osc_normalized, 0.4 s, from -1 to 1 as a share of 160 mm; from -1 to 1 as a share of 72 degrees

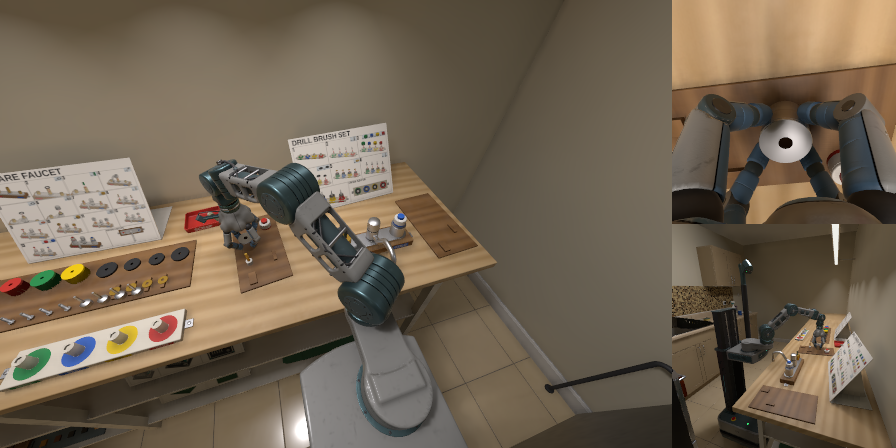R 603 306 45, 1 0 -100, 71 -71 1, 44, tips 0 -30 157, 32 0 157, 0 34 157, -32 0 157. Base. Head -16 47. Camera 16 141 684, 65 -19 -73, -28 -96 0

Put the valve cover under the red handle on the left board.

[0.001, -0.001, 0.040, 0.001, 0.004, -0.024, 0.19, 0.000, -0.120, 0.019, 0.132, 0.003, 0.023, 0.000, 0.132, 0.027, -0.128, 0.003, 0.023, 0.000, 0.000, 0.000, 0.000, 0.000]
